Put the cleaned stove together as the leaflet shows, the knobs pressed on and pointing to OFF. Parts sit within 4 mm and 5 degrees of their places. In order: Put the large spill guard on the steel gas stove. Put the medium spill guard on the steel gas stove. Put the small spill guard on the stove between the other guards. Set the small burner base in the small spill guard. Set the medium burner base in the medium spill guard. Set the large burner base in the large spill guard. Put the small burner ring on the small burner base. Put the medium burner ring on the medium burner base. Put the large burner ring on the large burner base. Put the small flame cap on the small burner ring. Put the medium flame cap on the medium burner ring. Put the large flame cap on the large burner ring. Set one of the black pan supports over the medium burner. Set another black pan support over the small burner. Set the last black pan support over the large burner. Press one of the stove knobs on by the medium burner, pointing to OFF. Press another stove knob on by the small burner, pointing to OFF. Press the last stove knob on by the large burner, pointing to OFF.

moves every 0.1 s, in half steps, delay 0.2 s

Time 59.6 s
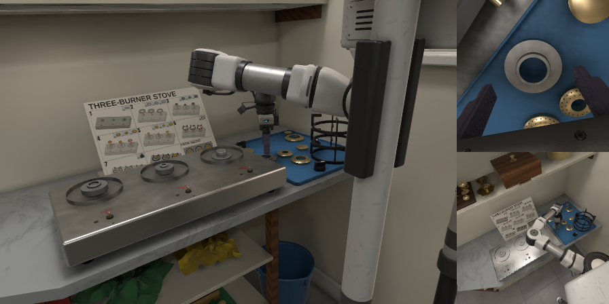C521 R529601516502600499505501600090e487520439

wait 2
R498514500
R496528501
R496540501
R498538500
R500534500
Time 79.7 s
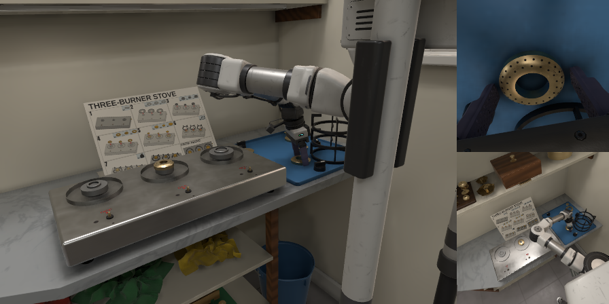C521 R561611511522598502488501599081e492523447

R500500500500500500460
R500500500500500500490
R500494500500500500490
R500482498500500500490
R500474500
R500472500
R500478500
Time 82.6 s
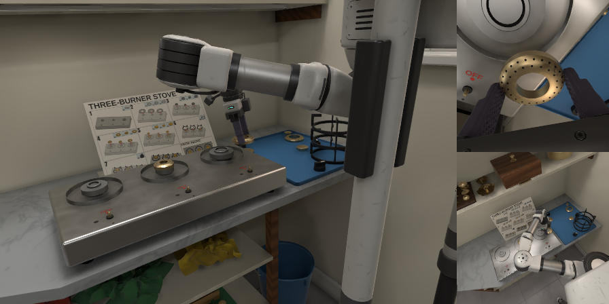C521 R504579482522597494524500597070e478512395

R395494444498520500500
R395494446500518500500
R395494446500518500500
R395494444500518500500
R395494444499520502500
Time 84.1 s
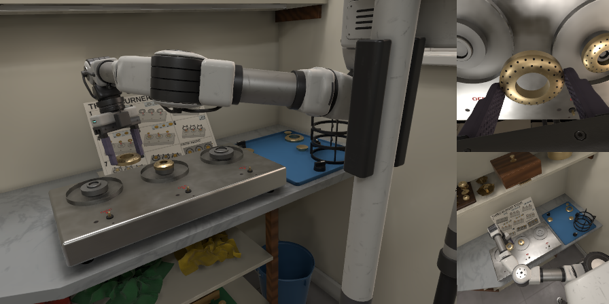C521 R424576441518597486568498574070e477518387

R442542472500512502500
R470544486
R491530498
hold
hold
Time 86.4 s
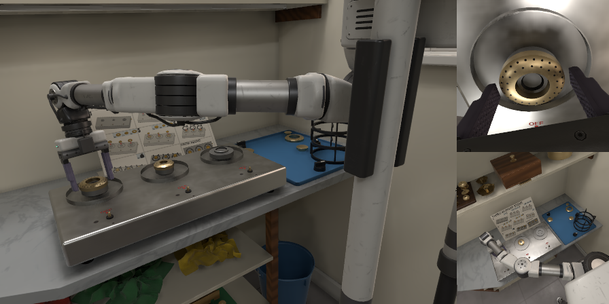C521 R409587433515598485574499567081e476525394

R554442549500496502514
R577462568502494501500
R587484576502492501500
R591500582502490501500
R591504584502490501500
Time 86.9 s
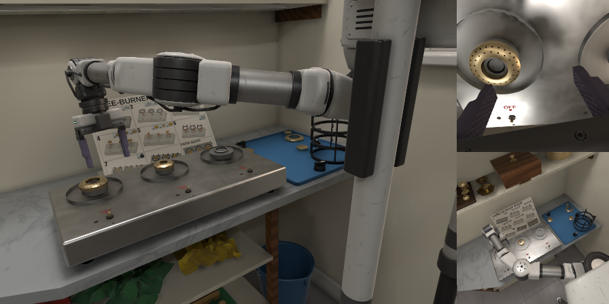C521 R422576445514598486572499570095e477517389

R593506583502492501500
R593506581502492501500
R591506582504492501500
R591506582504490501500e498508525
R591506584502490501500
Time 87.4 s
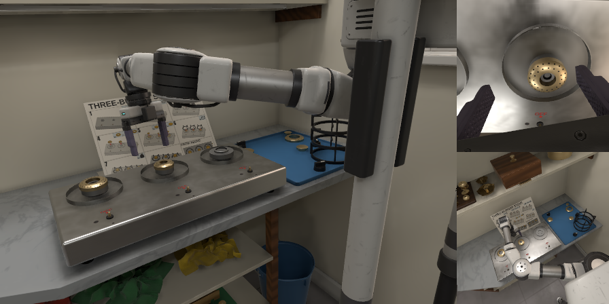C521 R445577465513599489566500575095e477516391

R591508584502492501500
R591506582502492501500
R590506580503492503500
R591506582503492503500
R591506582503492503500
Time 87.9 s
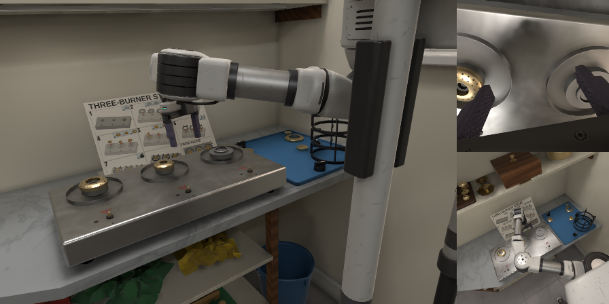C521 R468578486512599492560500580095e477517402

R591506582502492501500
R590506580502492501500
R591506582502492501500
R591506582503492503500
R591506582503490503500
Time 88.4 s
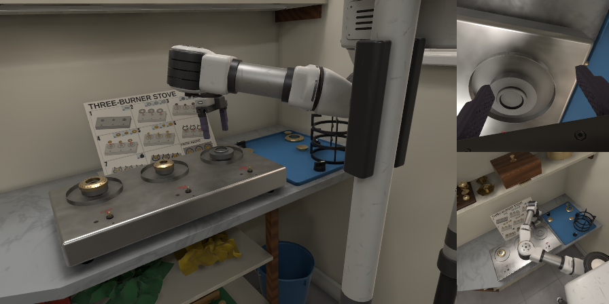C521 R491580506510599494554500584095e480516420

R590506580503490503500
R590506580502492501500
R591506582502492501500
R591506582503492503500
R591506582503492503500
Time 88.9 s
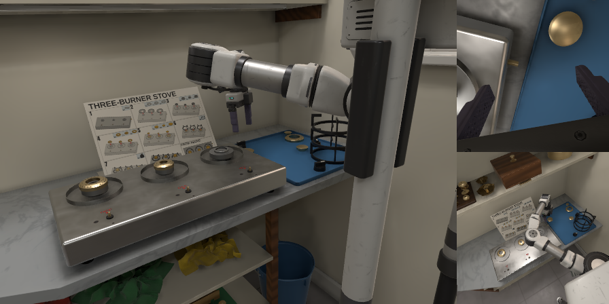C521 R514581526508600496548500588095e489516441

R591506582503492503500
R589506582503492503500
R591506582503492503500
R590506580503492503500
R590508580501490504500
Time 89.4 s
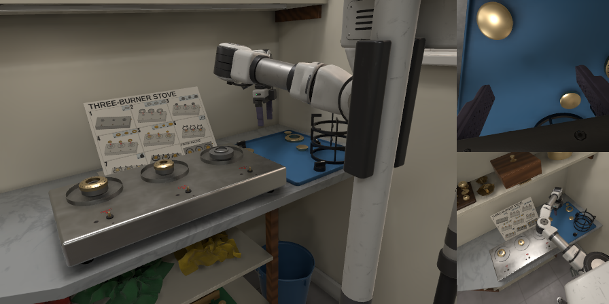C521 R536583546505600497541500591095e506518462

R588512580501490504500
R588520580503492503500
R586532577503492503500
R575552569503494503500
R560570556502494501500
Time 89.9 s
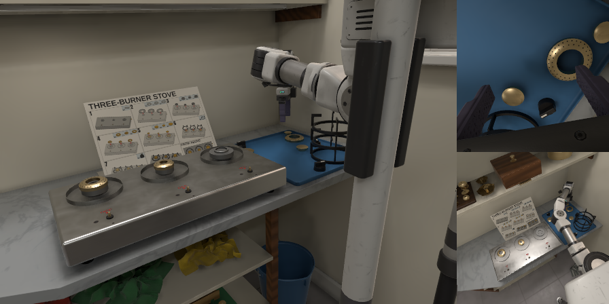C521 R558587566502600498534501594095e533523480

R535572535
R514558515
R501534504
hold
hold
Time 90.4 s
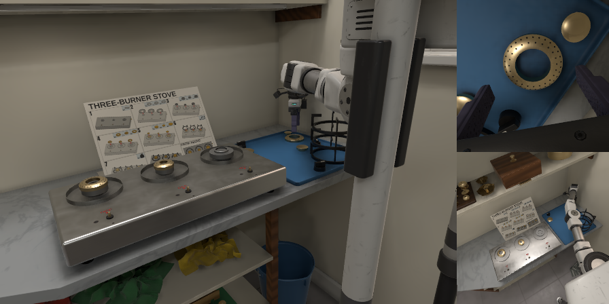C521 R567601573502600498531501595095e551533486

hold
R496514501500500502500
R495528503
R495540503
R497540503
R496536501
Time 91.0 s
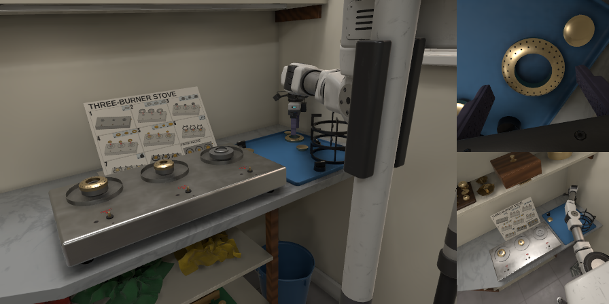C521 R566605574501600499532501595095e553536486

R500530500
R500516500
R500508500
hold
R500500500500498500460
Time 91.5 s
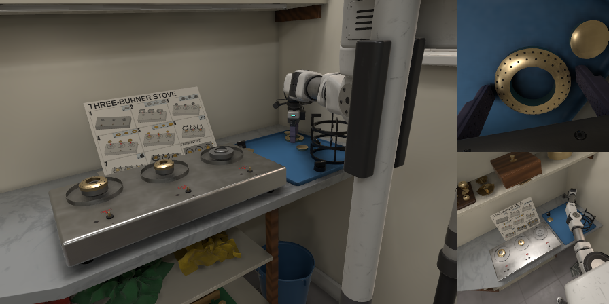C521 R566612574501600499532501595095e555540486

R500500500500498500460
R500500500500500500460
R500500500500500500460
R500500500500500500490
R500500500500500500490
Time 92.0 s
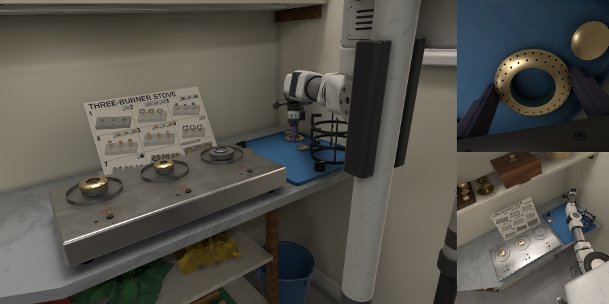C521 R566612574501600499531501595080e555540486

R500498500500500500490
R500488500
R500476500
R500470500
R500472500
R500482500
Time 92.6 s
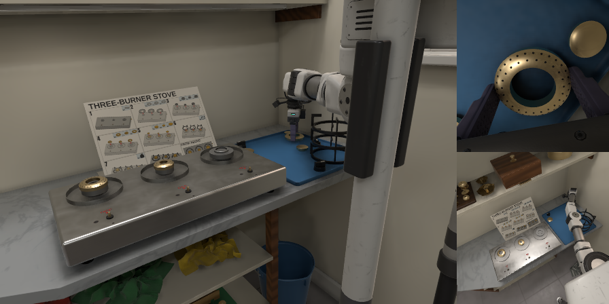C521 R566609574501600499531501595080e554538486

hold
R500498500
hold
hold
R488494484500504500500
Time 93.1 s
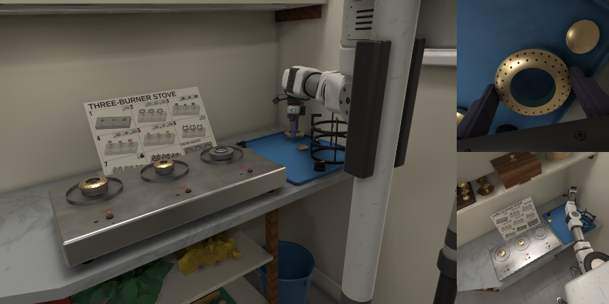C521 R566607574501600499531501595080e553537486

R471486466500508500500
R446476443500512500500
R436472427500516500500
R427470416500518500500
R426468412498520499500
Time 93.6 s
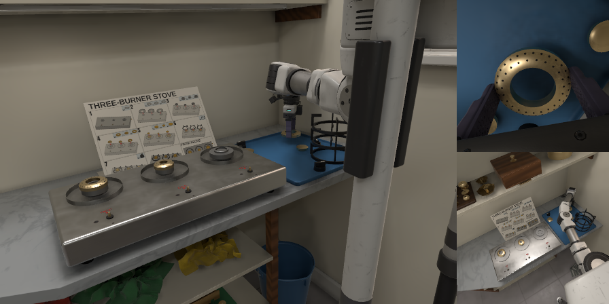C521 R557603564500600500538500592080e531531479

R424466413498520499500
R427468414498520500500
R427468414500520500500
R427468414500520500500e419478416
R424468413498520499500
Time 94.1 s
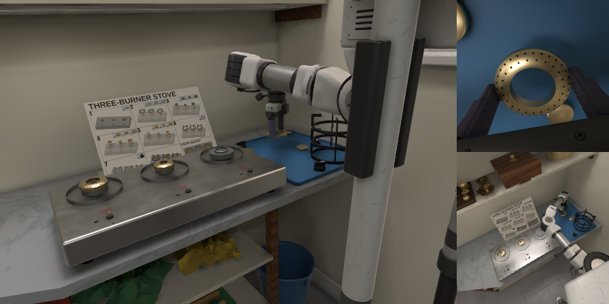C521 R540596543501600500553500585080e504522462

R425468415498518499500
R425468415498518500500
R426470412500520500500
R427468414500520500500
R427468414498520500500
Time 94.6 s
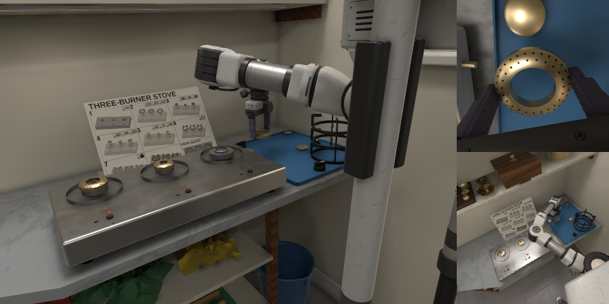C521 R521588522501600500567500575080e488516439

R427468414498520500500
R427470414500520500500
R427472414500518498500
R427474416498518499500
R430490418498518500500
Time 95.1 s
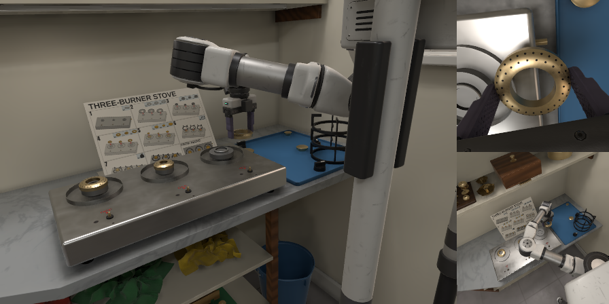C521 R503581501501600500578499562080e480512414

R436508427500516500500
R458528450500512500500
R480536476
R497526495
hold
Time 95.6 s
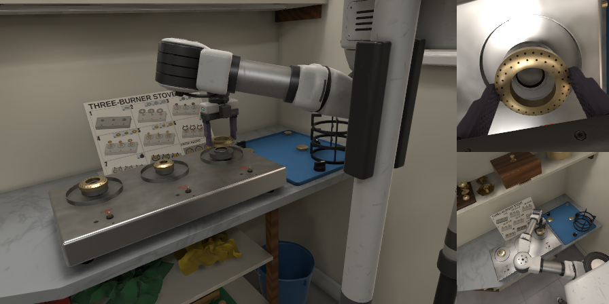C521 R491584486501600500585499552080e478514398

R500500500
hold
hold
R500500500
R499504502
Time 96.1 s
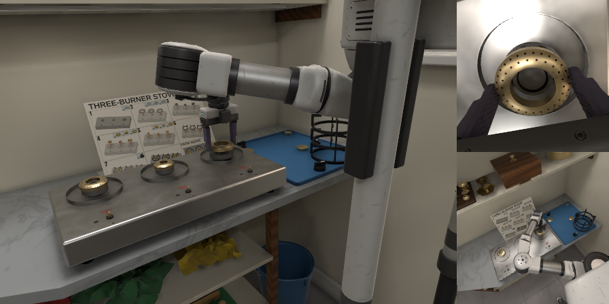C521 R490585486501600500585499553080e478514398

R499508502
R499510502
R500508500
R500508500
R500508500500500500512
hold
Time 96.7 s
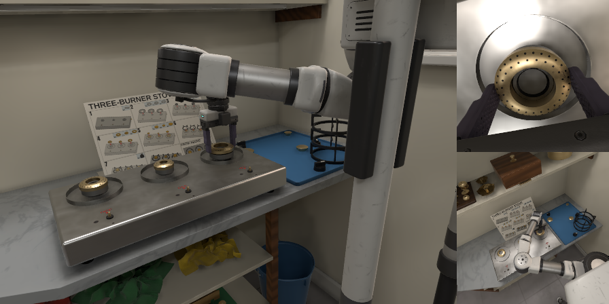C521 R490587486501600500585499553080e477515398

hold
hold
hold
hold
hold
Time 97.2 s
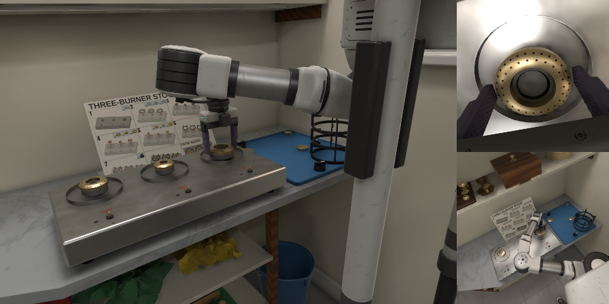C521 R490588486501600500585499553092e477516398

hold
R502478500
R506456507
R522442532502502501500
R541450560505504503460
R556472583507506504460e507496576
R563496594507506504460e510506588
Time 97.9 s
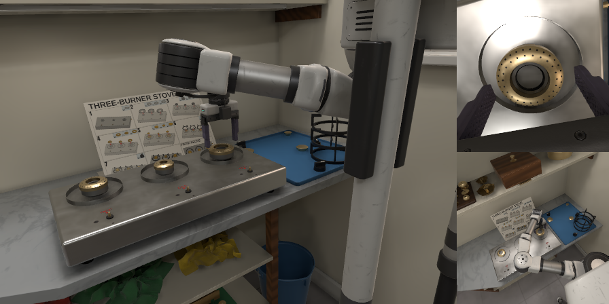C521 R493580490501600501585499552092e479511403

R566512598509508504460
R566518598510508506472
R568518597510506506500
R568518597509506504500
R566520598511508504500
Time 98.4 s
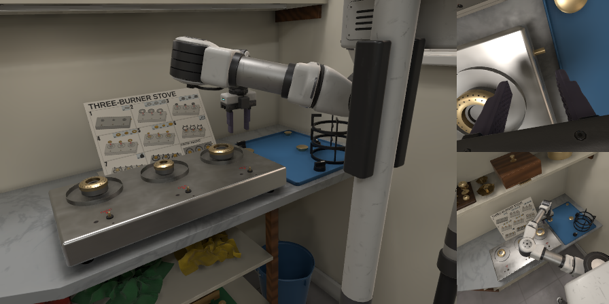C521 R508580513497600507588500547043e483513426

R566520598511508504500
R566518598512506506500
R566518598510506506500
R568518597509508504500
R566518598511508504500
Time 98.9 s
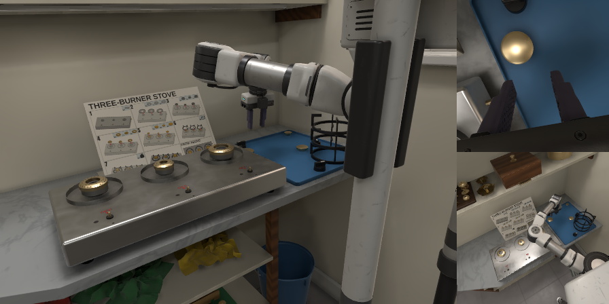C521 R525585537494599515591499542041e494517449

R566518598511506504500
R566518598511506504500
R568518599511508504500
R566518598512508506500
R566520598511506504500
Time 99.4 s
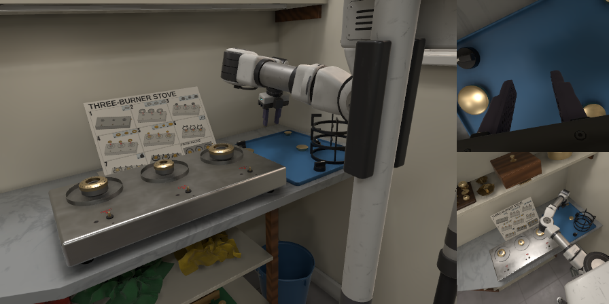C521 R542590562492597523593499536041e512523468

R566518598511506504500
R563524594511506504500
R559526587511508504500
R541534560
R520536534
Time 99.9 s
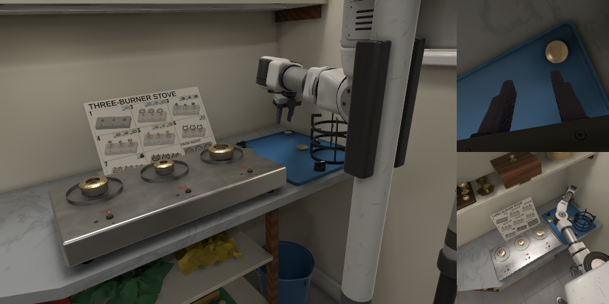C521 R558595586490594531595499531041e539531483

R503526514504500501500
hold
hold
R498498500500500500500
hold
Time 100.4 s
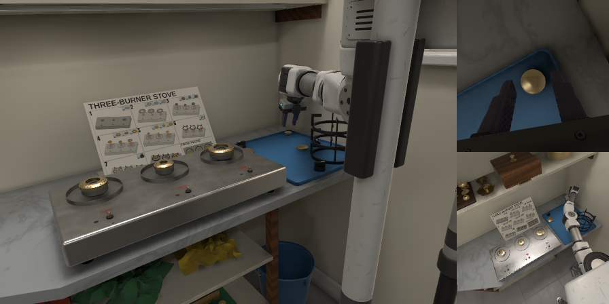C521 R563601592490593535596499529041e547535485

hold
R500500500
R500510500
R498528500
R496542499
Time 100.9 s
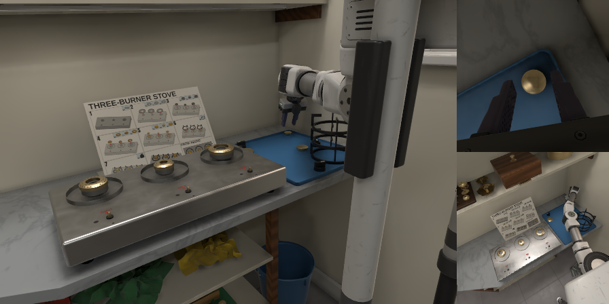C521 R562602592490593535596499529041e547535485

R498546499
R500534500
R500518502
R500504500
hold
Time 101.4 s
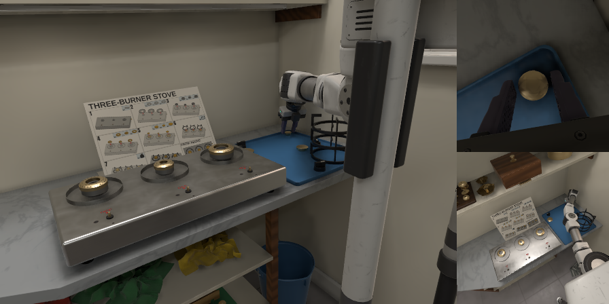C521 R562610592490593535596499529041e549540485

R500500500500500500460
hold
R500500500
hold
hold
